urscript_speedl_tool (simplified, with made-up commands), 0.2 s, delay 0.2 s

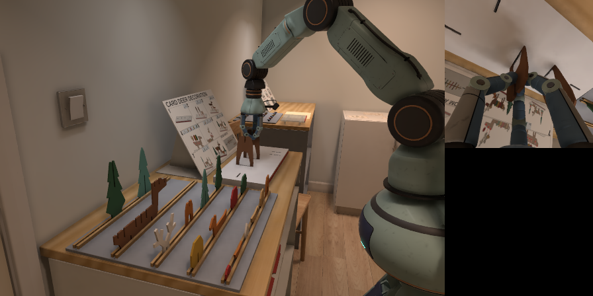R 116 307 1186, -1 100 0, -35 0 -94, 0, tips 0 -10 145, 4 4 145, -6 3 145. Base. Camera 422, 0 29 96, 100 0 0

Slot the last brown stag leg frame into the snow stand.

speedl(in_tool([-0.002, 0.000, 0.001, 0.00, 0.00, 0.00]), a=5)
rq_move(255)
set_thumb([0.000, -0.148, 0.108])
set_index([0.168, 0.102, 0.181])
set_middle([-0.173, 0.106, 0.182])
set_base([0.000, 0.000, 0.00])
